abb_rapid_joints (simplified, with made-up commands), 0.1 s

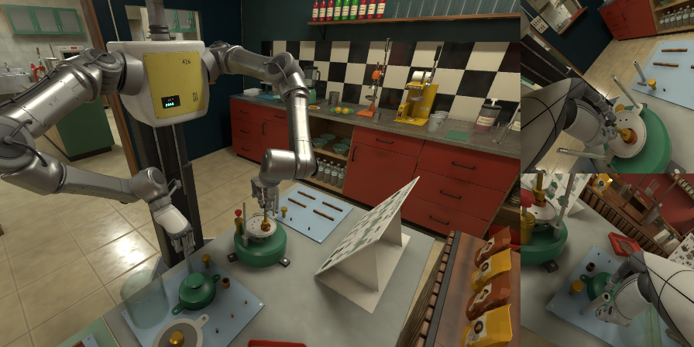R joints 59 62 -126 129 -13 -69 128, 423 -244 121, 1 0 -100, 100 0 1, 15, tips 15 28 134, 17 73 135, 7 47 80, -11 43 71. L joints 92 12 -123 54 -43 86 16, 547 2 211, 0 -1 -100, 89 -45 1, 6, tips 17 -38 134, 26 -61 135, 7 -60 136, -11 -46 60. Torso joints 894. Base. Camera 980 -506 700, -59 65 -48, 74 67 0
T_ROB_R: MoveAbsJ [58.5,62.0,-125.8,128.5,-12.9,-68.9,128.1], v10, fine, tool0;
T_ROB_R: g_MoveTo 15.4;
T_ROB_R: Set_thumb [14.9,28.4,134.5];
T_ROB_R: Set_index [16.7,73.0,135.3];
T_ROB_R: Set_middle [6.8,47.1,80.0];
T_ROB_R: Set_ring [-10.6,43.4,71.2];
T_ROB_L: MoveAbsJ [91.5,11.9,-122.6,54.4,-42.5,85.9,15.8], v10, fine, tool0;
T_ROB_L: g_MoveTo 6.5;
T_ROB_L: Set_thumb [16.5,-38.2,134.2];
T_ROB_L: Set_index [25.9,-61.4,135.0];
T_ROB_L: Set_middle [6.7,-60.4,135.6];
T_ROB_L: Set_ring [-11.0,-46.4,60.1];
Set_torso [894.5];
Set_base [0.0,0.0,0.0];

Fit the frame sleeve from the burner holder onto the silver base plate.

T_ROB_R: MoveAbsJ [58.5,62.0,-125.7,128.5,-12.9,-68.9,128.1], v10, fine, tool0;
T_ROB_R: g_MoveTo 15.1;
T_ROB_R: Set_thumb [14.8,29.1,133.9];
T_ROB_R: Set_index [16.6,73.1,135.6];
T_ROB_R: Set_middle [5.9,47.1,80.0];
T_ROB_R: Set_ring [-10.6,43.4,71.3];
T_ROB_L: MoveAbsJ [93.7,8.9,-121.0,56.8,-56.3,88.3,1.5], v150, fine, tool0;
T_ROB_L: g_MoveTo 0.0;
T_ROB_L: Set_thumb [16.6,-52.5,129.1];
T_ROB_L: Set_index [24.4,-54.6,132.5];
T_ROB_L: Set_middle [6.5,-53.9,132.6];
T_ROB_L: Set_ring [-10.9,-46.4,60.0];
